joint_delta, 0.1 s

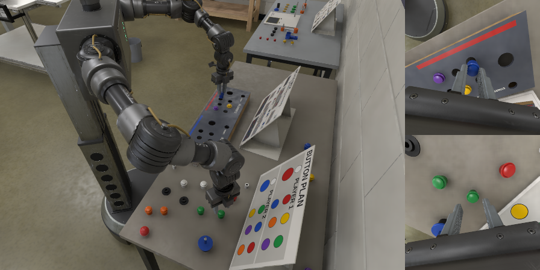R joints 87 71 -122 91 -55 -2 4, 403 -569 72, 0 0 -100, 96 28 0, 40. L joints 88 5 -116 71 -64 6 -94, 573 92 105, 0 0 -100, 95 31 0, 21. Torso joints 881. Base. Camera 251 -1011 907, 13 70 -70, 98 -20 -1

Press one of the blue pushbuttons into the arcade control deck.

R501500500501500499501500 L500500500499500500499479 B500500500
